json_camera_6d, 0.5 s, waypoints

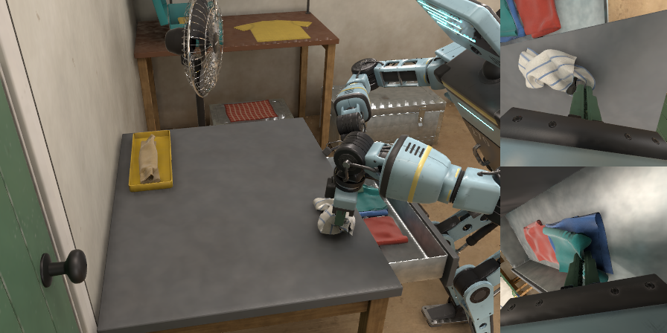R 345 71 1525, 13 99 -6, -12 7 99, 6. L 213 125 1145, -2 74 68, -23 65 -72, 2. Base. Camera 1554, -2 -85 -53
{"right": {"position": [0.345, 0.071, 1.525], "rotation": [-0.984, 0.118, -0.130, -0.122, 0.073, 0.990], "gripper": 0.006}, "left": {"position": [0.213, 0.125, 1.145], "rotation": [0.973, 0.170, -0.153, -0.228, 0.654, -0.721], "gripper": 0.002}, "base": [0.000, 0.000, 0.000]}

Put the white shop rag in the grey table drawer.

{"right": {"position": [0.345, 0.071, 1.530], "rotation": [-0.984, 0.119, -0.130, -0.121, 0.080, 0.989], "gripper": 0.005}, "left": {"position": [0.213, 0.123, 1.144], "rotation": [0.973, 0.171, -0.154, -0.229, 0.654, -0.721], "gripper": 0.003}, "base": [0.000, 0.000, 0.000]}
